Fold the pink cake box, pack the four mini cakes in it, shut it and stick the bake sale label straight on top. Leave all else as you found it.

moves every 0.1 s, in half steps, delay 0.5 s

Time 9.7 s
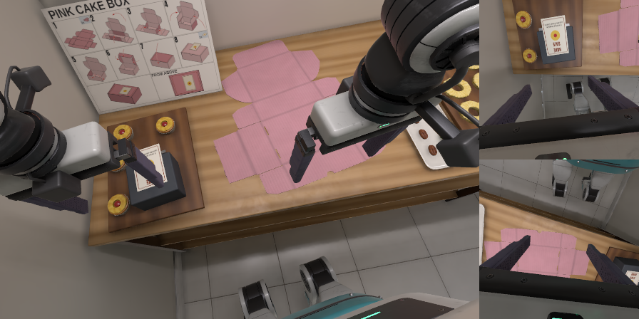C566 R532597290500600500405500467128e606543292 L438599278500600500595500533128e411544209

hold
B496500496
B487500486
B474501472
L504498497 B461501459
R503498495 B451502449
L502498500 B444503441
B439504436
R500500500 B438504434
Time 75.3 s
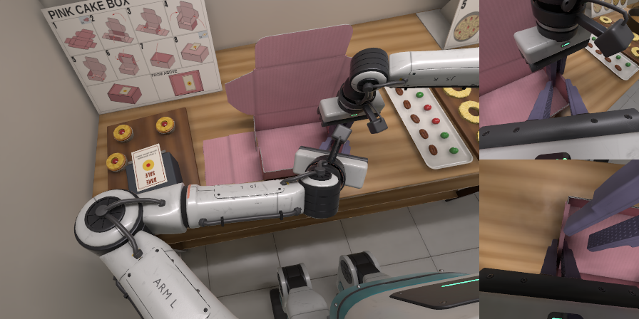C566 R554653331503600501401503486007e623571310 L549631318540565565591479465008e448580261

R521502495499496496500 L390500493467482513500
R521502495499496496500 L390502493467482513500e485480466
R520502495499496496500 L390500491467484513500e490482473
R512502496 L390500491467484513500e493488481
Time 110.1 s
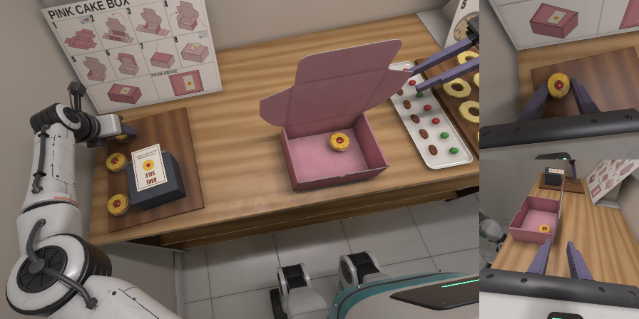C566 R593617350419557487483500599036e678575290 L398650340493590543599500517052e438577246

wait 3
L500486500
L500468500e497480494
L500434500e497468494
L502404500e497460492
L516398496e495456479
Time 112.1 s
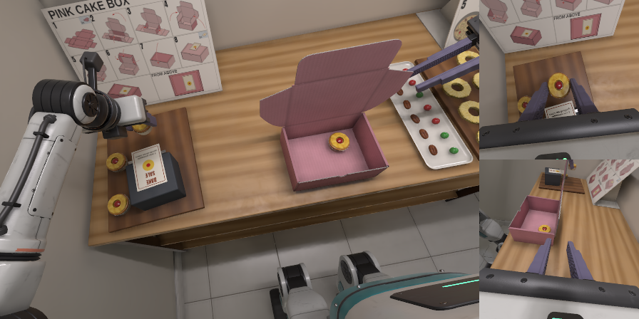C566 R593617350419557487483500599036e678575290 L429624331492590543598501517050e432566226

L606502465
L606502465e511480535
L607502469e517474548
L608502481e528468567
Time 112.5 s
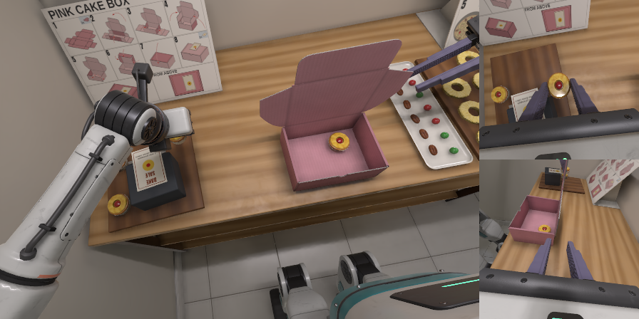C566 R593617350419557487483500599036e678575290 L453625323492590544598500517050e431565224

L611502496
L611500511
L610500521
L608502523
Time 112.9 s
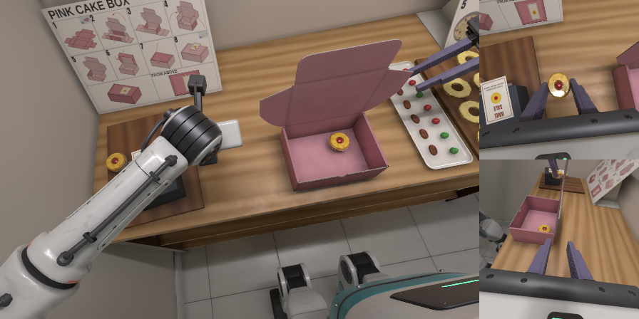C566 R593617350419557487483500599036e678575290 L476625316492590543598500517050e433563229

L608500523e581480587
L608500523e588480578
L604506524e591488570
L580538521
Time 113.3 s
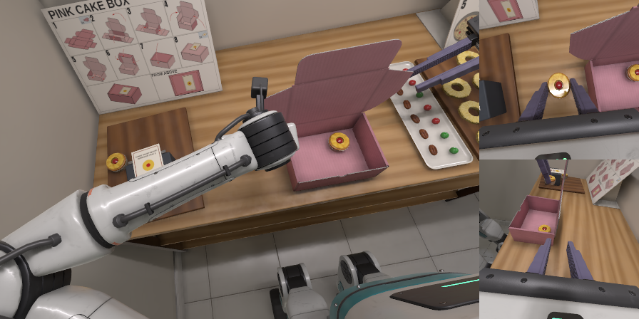C566 R593617350419557487483500599036e678575290 L503625315492590543598500517050e445555253

L551572519
L522596515
L506602511e513554520
L499580504
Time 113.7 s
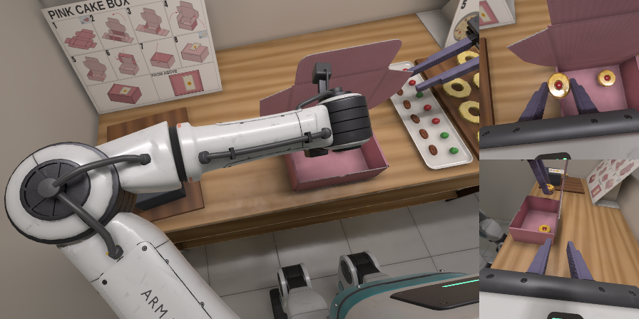C566 R593617350419557487483500599036e678574290 L523626320492590543598500517050e459551267

L496550501
L498528500
L498516500
L500508500
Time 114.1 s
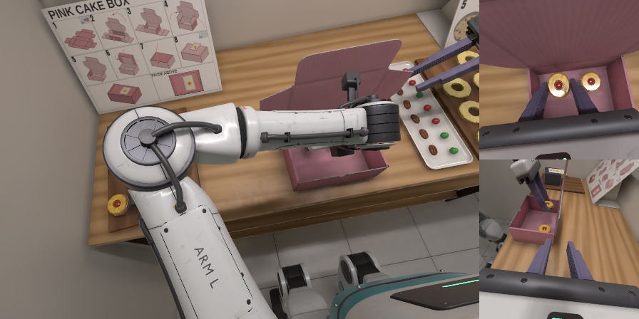C566 R593617350419557487483500599036e678574290 L536639324492590543598500517050e471558278

hold
hold
L500502500500500500522
hold
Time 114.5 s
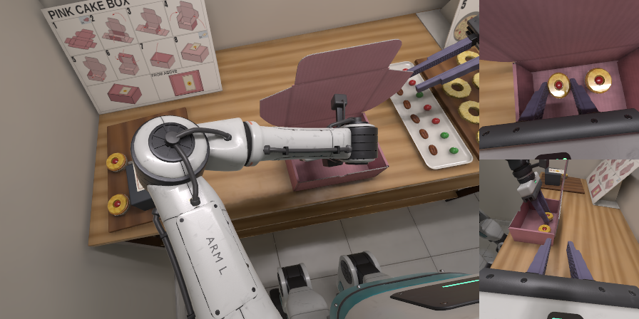C566 R593617350419557487483500599036e678574290 L536652325493590543599500517050e472565280

hold
hold
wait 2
L500474498
L499432496
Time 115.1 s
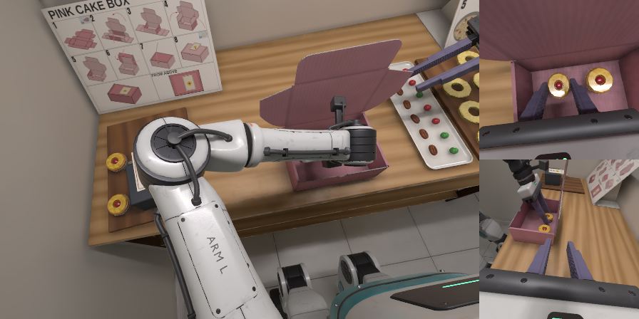C566 R593617350419557487483500599036e678575290 L536653325493590543599500517050e472566280

L499402494e492440483
L501394492e493436481
L480410489e476452471
L445442482e447472457
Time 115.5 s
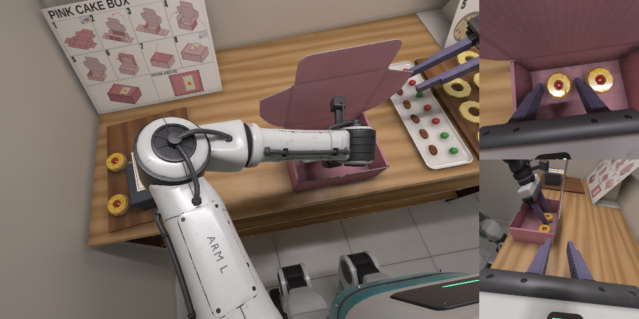C566 R593617350419557487483500599036e678575290 L536653325493590543599500517072e472566280

L414470480498498500500e425490444
L400492478498492498500e420504437
L396504476495484497500
L396506478493476497500
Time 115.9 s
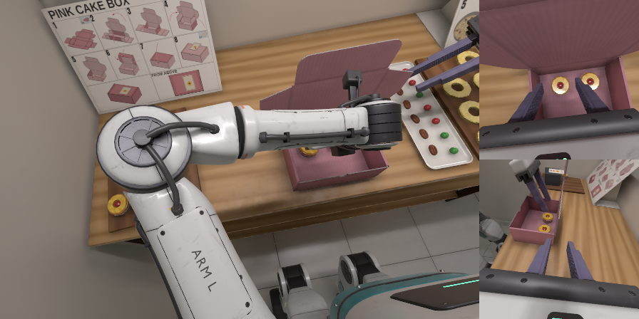C566 R593617350419557487483500599036e678574290 L536632324493590544599499517072e470555277

L394506479492472497500
L396506476491472495500
L394504481493470495500e454518430
L393504489493470497500e462512435
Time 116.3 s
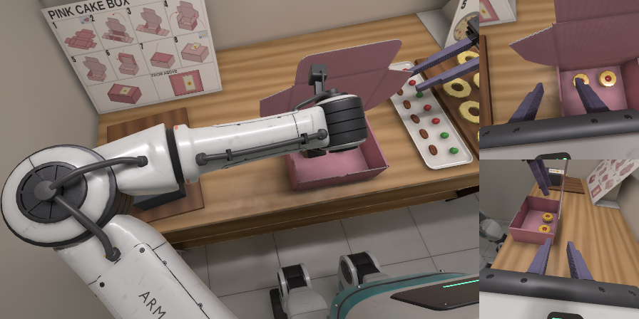C566 R593617350419557487483500599036e678574290 L514626318492591542597498523072e451553261

L395502497493472497500e472514443
L393498503493472495500e477518451
L394498505491472495500e482514460
L394498505492472497500e488510469
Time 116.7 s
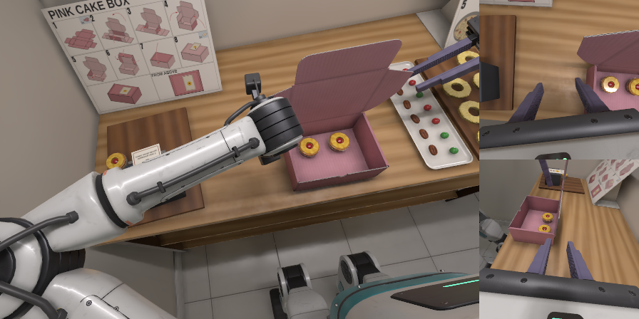C566 R593617350419557487483500599036e678574290 L494627313488593535591496540072e442557249

L394498505493472497500e490508473
L394498505493472495500
L394500505493472495500
L394500505493472497500
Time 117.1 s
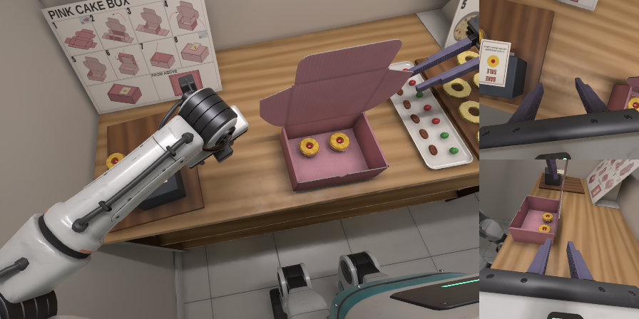C566 R593617349419557487483500599036e678575290 L468628313485595526579495561072e434561234

L396498505493472497500
L396496507493472497500
L396498507493472497500e510490525
L396498507495472497500
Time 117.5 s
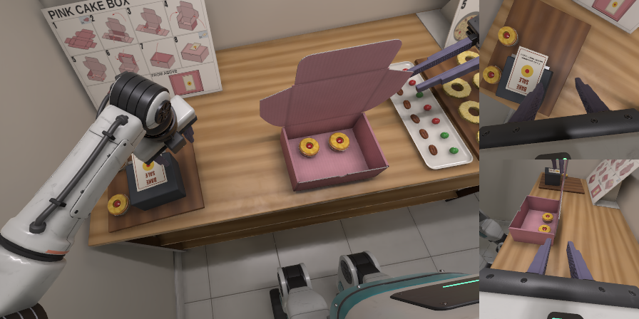C566 R593617349419557487483500599036e678575290 L447627313485597519566496575072e433562230

L398504508496478499500
L404520506496486499500
L428522506498492500500
L468510505
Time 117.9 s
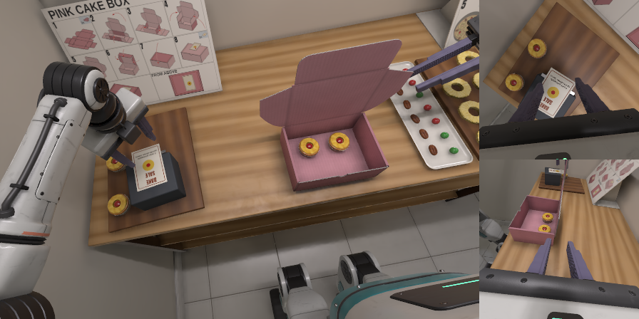C566 R593617350419557487484500599036e678575290 L424627314486599510549498587072e433564231

L494500503
hold
hold
L498526502
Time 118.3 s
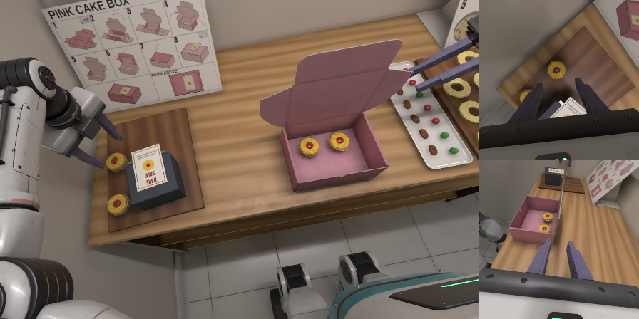C566 R593617350419557487484500599036e678575290 L403630315488599504535500594072e436563240

L497550505
L495558505
L493556505
L492556503e503516510
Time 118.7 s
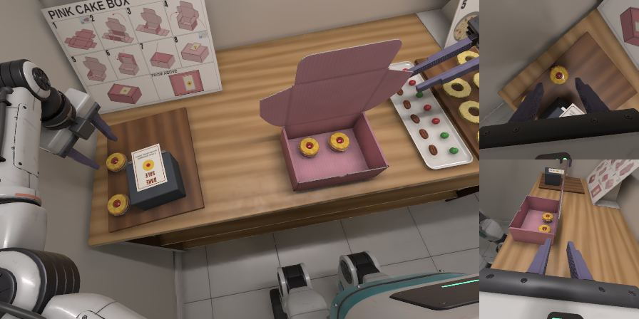C566 R593617350419557487483500599036e678575290 L401630315487599505535500594072e437564242

L494554503
L494542503
L496526503
L498510502
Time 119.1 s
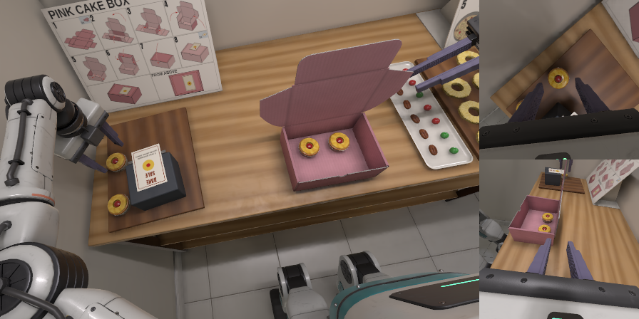C566 R593617350419557487483500599036e678575290 L400640316487599504535500594072e437568243

hold
L500500500
hold
L500500498500500500478
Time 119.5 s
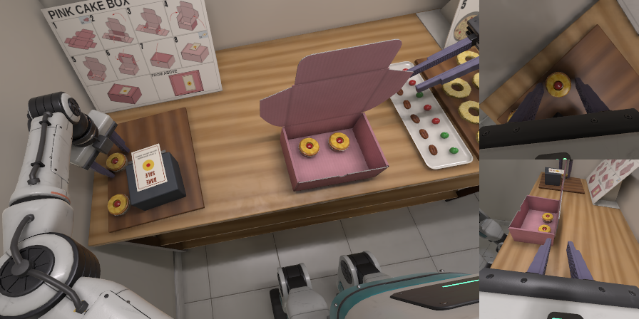C566 R593617350419557487483500599036e678575290 L398650316487599504535500594072e438571246

hold
L500500500
hold
hold
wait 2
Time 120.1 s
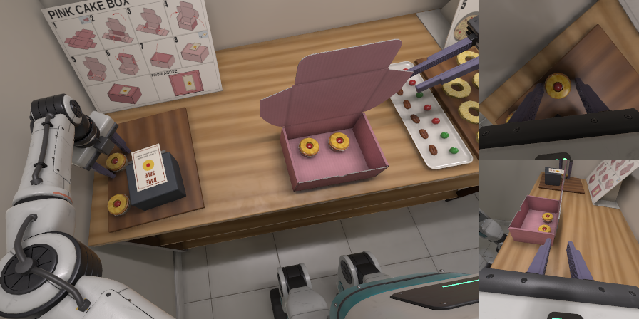C566 R593617350419557487483500599036e678575290 L398651316487599505535500594072e438572246

hold
hold
hold
hold
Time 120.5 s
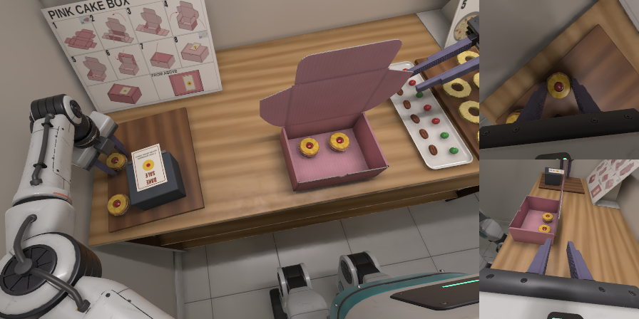C566 R593617350419557487483500599036e678575290 L398651316487599505535500594054e438572246

L500498500
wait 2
L500500500
hold
L500498500
L500486500
L500468500
L500436500
L502408500
L512396498e501456494
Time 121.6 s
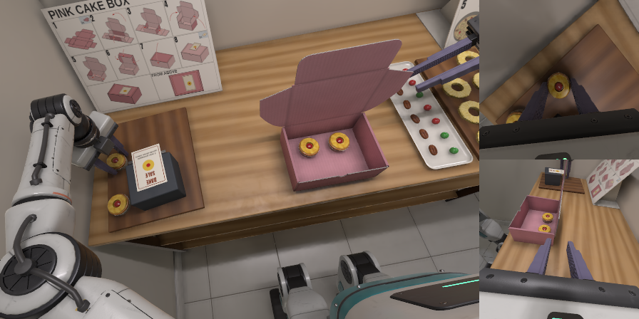C566 R593617350419557487483500599036e678575290 L398651316487599505535500594051e438572246

L528404498500502500500
L560440497500510500500
L592478495500520500500
L606498493498526500500
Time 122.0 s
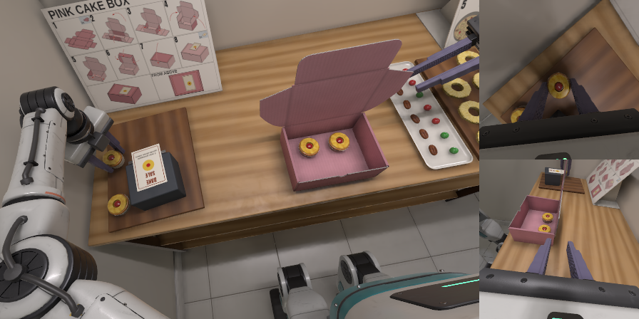C566 R593617350419557487483500599036e678575290 L398644316487599505535500594051e438569245

L610502492498528500500e492494473
L610504492500528498500
L612504492500528498500
L612504494500528498500
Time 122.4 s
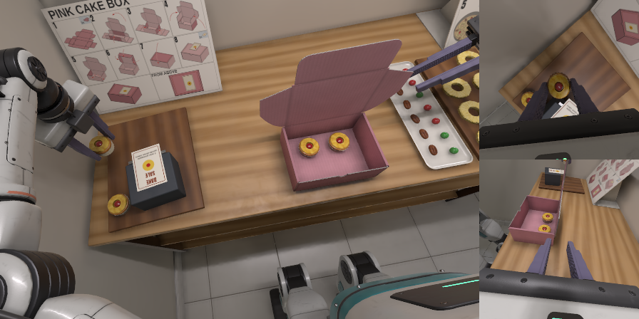C566 R593617350419557487483500599036e678575290 L405625316487599506538500592051e437562241

L612504494497530496500
L610502494497530496500e508486517
L610502492500528498500
L610502492500528498500
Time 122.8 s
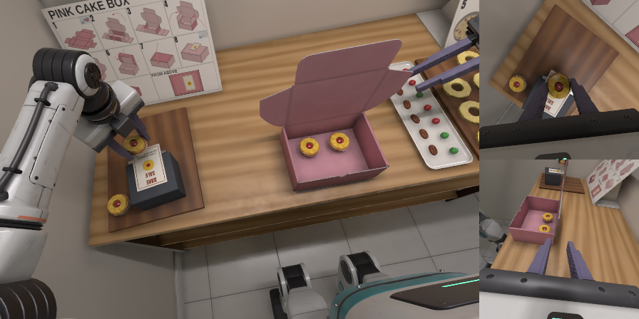C566 R593617350419557487483500599036e678575290 L429624315487599508556500583051e435561234

L610504492500528498500
L610502494500528498500
L610502494500528498500e527482545
L610502494500528498500e533480550
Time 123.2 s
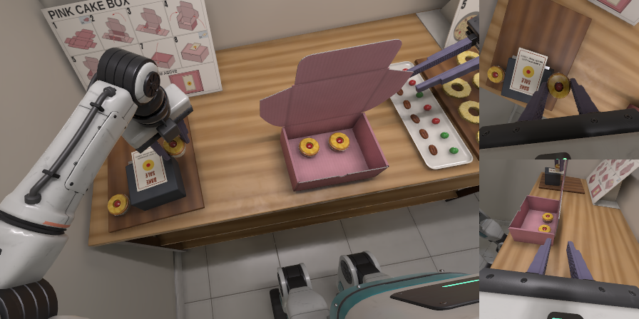C566 R593617350419557487483500599036e678574290 L453625314490599510573501569051e435560236

L610500494500528500500e538482553
L610500494500528498500e542484555
L608500495500528498500
L608500495500526498500
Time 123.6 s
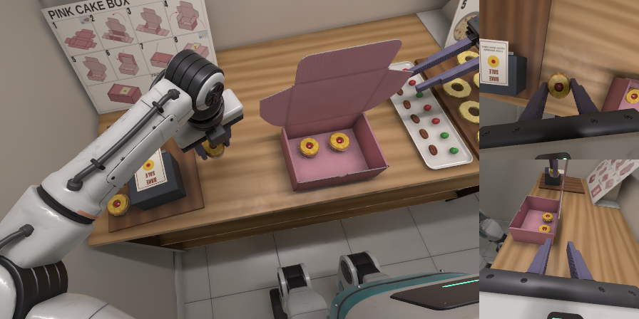C566 R593617350419557487483500599036e678574290 L477625313492599512585500552051e439558243

L610500494500524498500
L609500497500514498500e571488559
L609500497e579482555
L608498495e584484551
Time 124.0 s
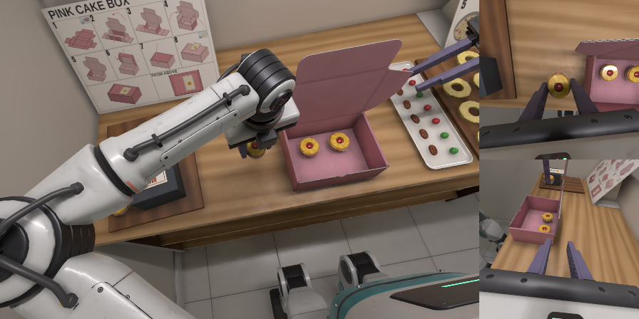C566 R593617350419557487483500599036e678575290 L501626312495599513594501533051e447554255

L608498495e587490546
L607502497e591498542
L603510497e590502536
L575544499e569518529
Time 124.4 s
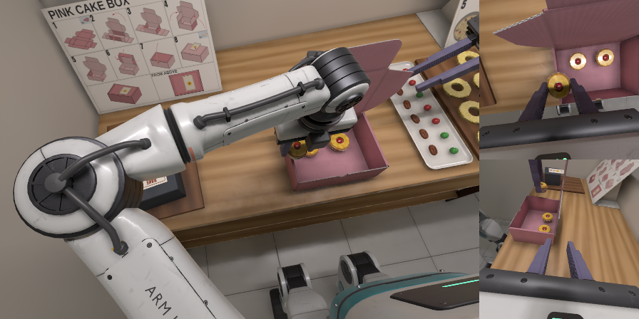C566 R593617350419557487483500599036e678574290 L525626311497599513599500517051e460551268

L543580504
L515600508
L501600510
L497578507
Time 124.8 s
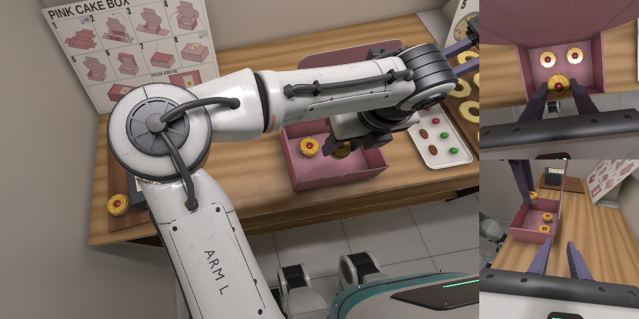C566 R593617350419557487483500599036e678574290 L549626310497599513599500517051e480549279

L498550502
L500528500e508508503
L500516500e506500501
Le500502500
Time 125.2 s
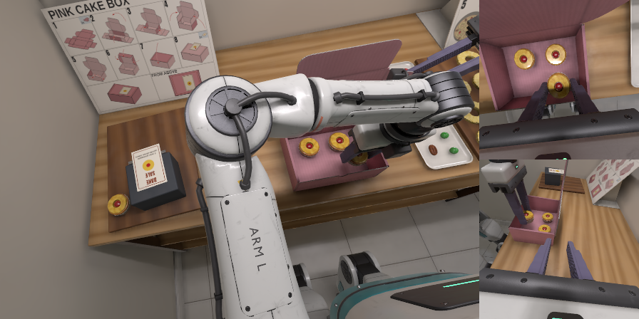C566 R593617350419557487483500599036e678574290 L560640311497599513599500517051e491556285

L498502500500500500500
hold
hold
L498502500500500500521
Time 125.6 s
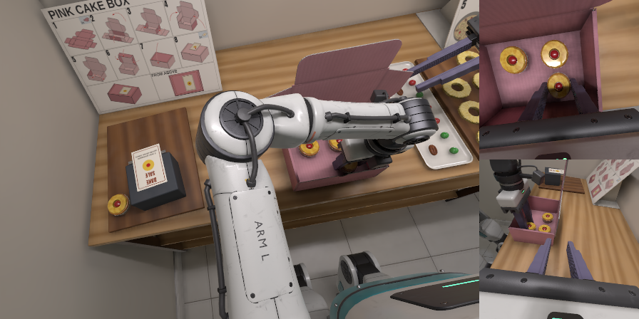C566 R593617350419557487483500599036e678574290 L560653312498599514599500517051e492563286

hold
hold
hold
hold
hold
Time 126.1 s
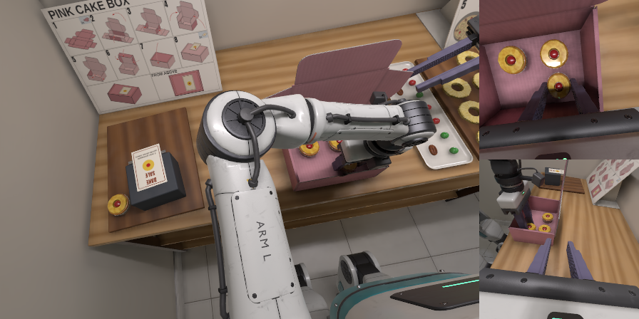C566 R593617350419557487483500599036e678575290 L560654312498599514599500517051e492563286

L502474498
L501430496
L501398494
L501392492e492440483
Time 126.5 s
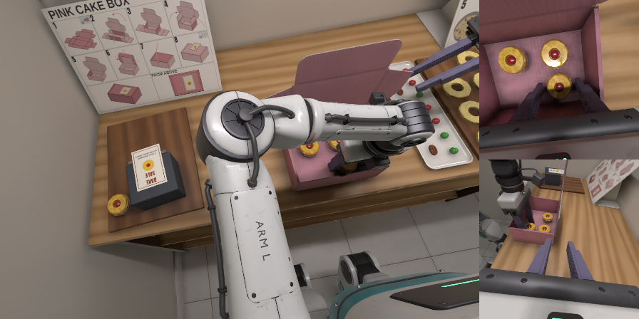C566 R593617350419557487483500599036e678575290 L560654312498599514599500517072e492563286

L480408489
L445434486
L415464484
L399486484498496500500
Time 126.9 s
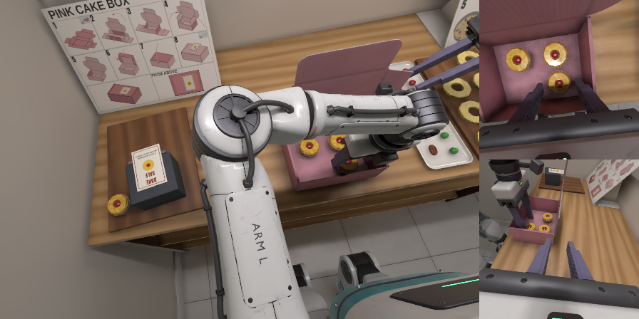C566 R593617350419557487483500599036e678575290 L560644311498599514599500517072e491559285

L393498485498486502500e411498454
L391502483498476502500e416498447
L391502483500470502500e419504443
L391502483500466502500e423508438
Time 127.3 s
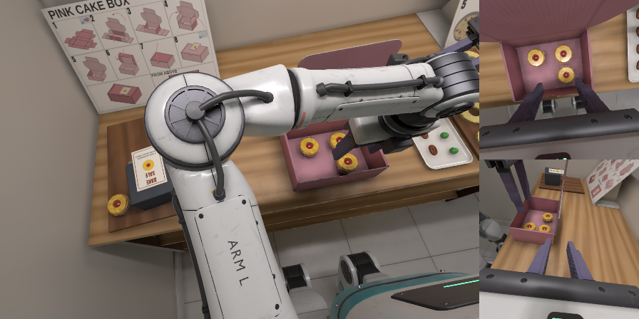C566 R593617350419557487483500599036e678575290 L552626309498599514599499517072e484549281

L391502483498466500500e428510434
L391502483498466500500
L391502485498466502500
L393500485500468502500
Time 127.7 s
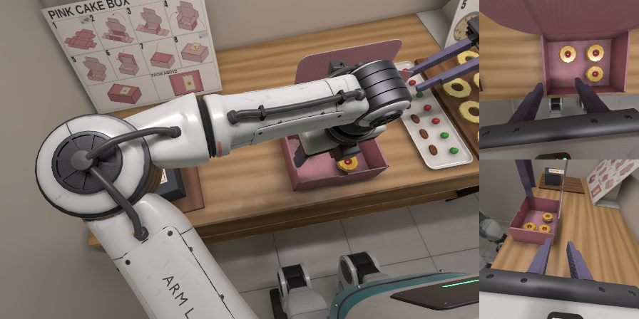C566 R593617350419557487483500599036e678575290 L529626305496599514596500529072e464548270

L391500483500468502500
L391502483498468502500e459520425
L391502485498468502500
L393500485500466502500
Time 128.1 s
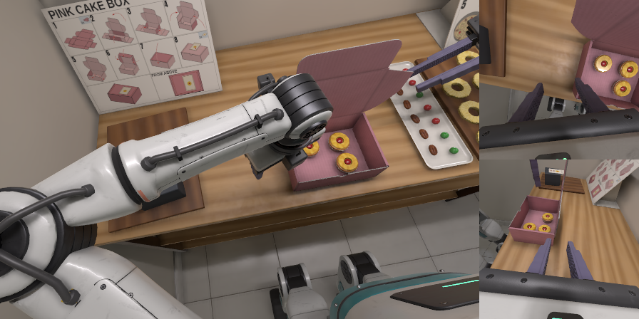C566 R593617350419557487483500599036e678575290 L505626301494599512585499553072e448551255

L393500483500466502500
L391500483498468502500
L391500483498468500500
L391502485500468502500
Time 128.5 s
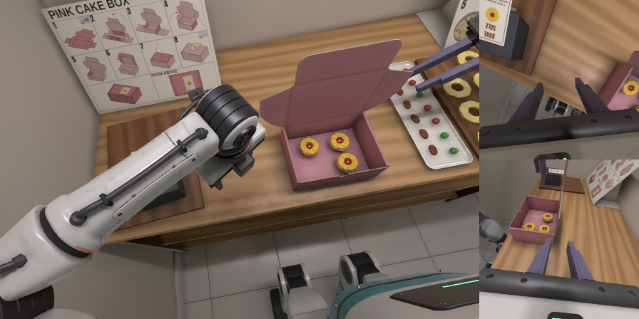C566 R593617350419557487483500599036e678575290 L478626296490599509568500574072e435558234

L393502485500468502500
L393500483500466502500
L391500483500466502500
L391500485500468502500
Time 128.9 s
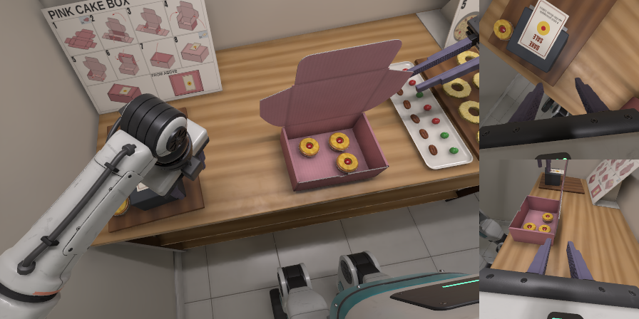C566 R593617350419557487483500599036e678575290 L457626293488599507550500587072e431563223

L395508485500474502500
L401522486500482502500
L428522490
L467512497500498502500
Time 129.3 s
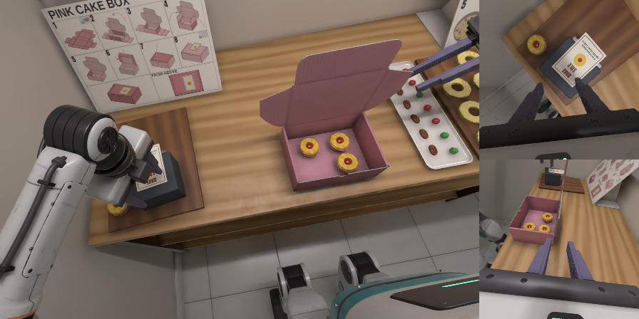C566 R593617350419557487483500599036e678575290 L434626289487599504526500596072e430568214

L494502501
L500498502
hold
L498512502
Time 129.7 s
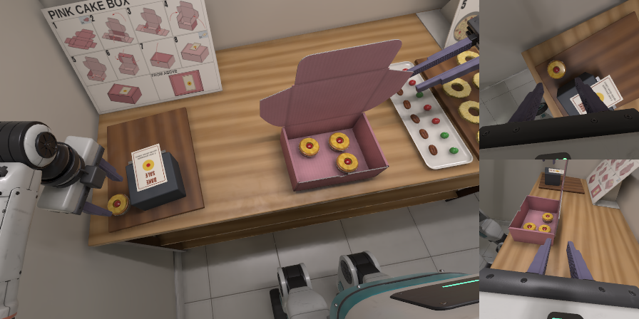C566 R593617350419557487483500599036e678575290 L412629285487599501510500600072e430571210

L496536503
L494554501
L494558499
L492558499
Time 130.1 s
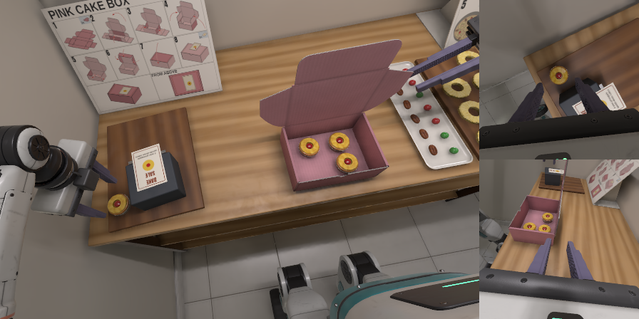C566 R593617350419557487483500599036e678575290 L409630285486599501509500600072e430571210

L492556501
L494548503
L496534501
L498518500
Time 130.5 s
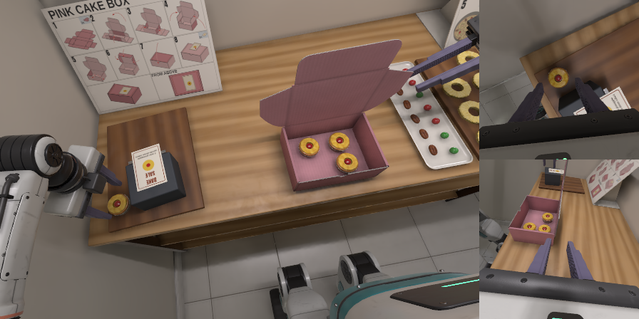C566 R593617350419557487483500599036e678575290 L409639285486599501509500600072e430572210

hold
L500500500
hold
hold
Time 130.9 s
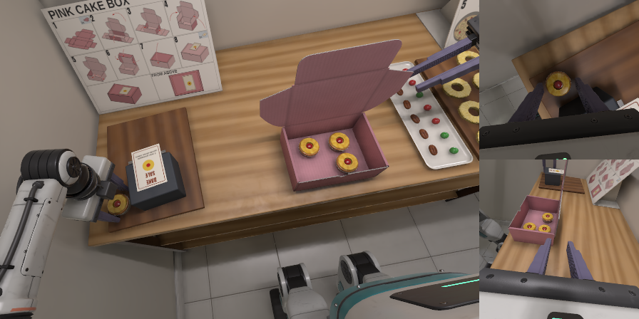C566 R593617350419557487483500599036e678575290 L407650285486599501509500600072e430573211

L500500500500500500479
hold
hold
hold
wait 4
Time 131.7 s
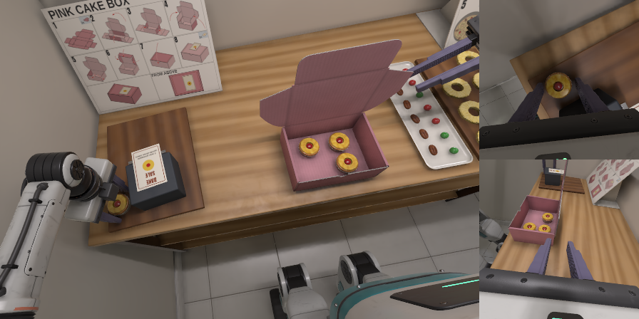C566 R593617350419557487483500599036e678575290 L407651285486599501509500600072e430573211

hold
hold
L500498500
hold
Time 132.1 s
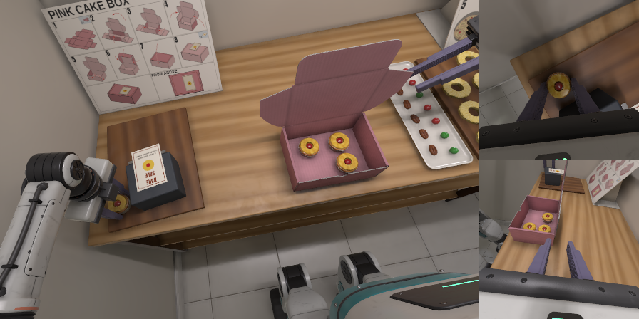C566 R593617350419557487483500599036e678575290 L407651285486599501509500600053e430573211

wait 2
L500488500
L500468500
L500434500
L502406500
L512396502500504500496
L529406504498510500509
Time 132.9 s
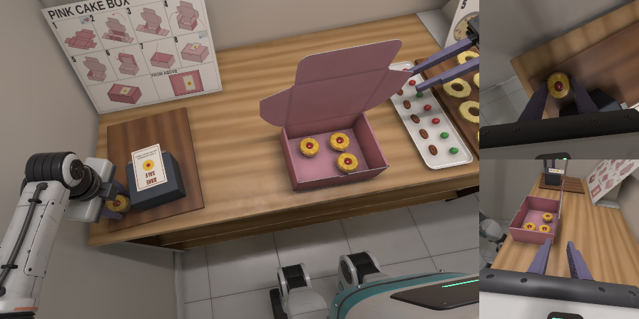C566 R593617350419557487483500599036e678575290 L407651285486599501509500600051e430573211

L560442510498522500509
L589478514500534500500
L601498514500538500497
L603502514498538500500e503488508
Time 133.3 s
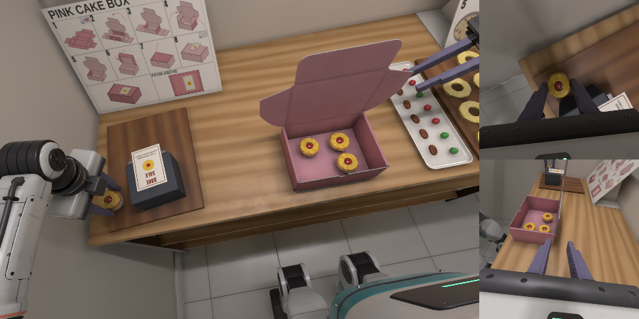C566 R593617350419557487483500599036e678575290 L407638285486599502509500600053e430572210

L603502516498538498500
L604500518500538498509
L603504516500538498500
L603502514500538498497
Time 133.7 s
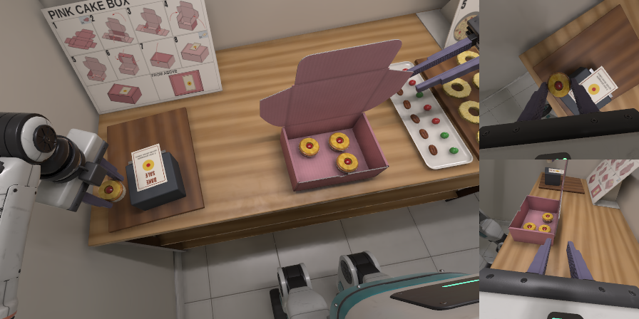C566 R593617350419557487483500599036e678575290 L419624287486599504525500597052e430571211

L605502515500540498500
L605502515500540498500
L603500514500538498500e514474553
L601500514500538498500
